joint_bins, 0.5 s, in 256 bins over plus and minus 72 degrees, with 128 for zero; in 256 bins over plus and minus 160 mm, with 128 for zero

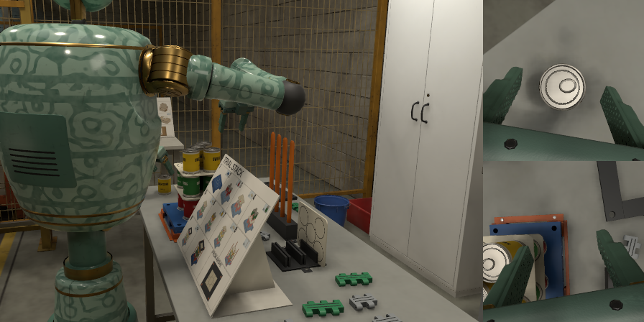R joints 67 57 -61 107 106 -92 -151, 495 -248 306, 29 29 -91, 69 -72 0, 66. L joints 66 14 -92 57 62 -49 -126, 627 75 97, 53 -18 -83, -32 -95 0, 82. Torso joints 481. Base. Camera -993 -702 563, 94 26 -23, 27 -96 1

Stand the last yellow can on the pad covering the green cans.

128 128 128 128 128 128 128 154 122 116 128 101 131 143 110 189 128 128 128 128
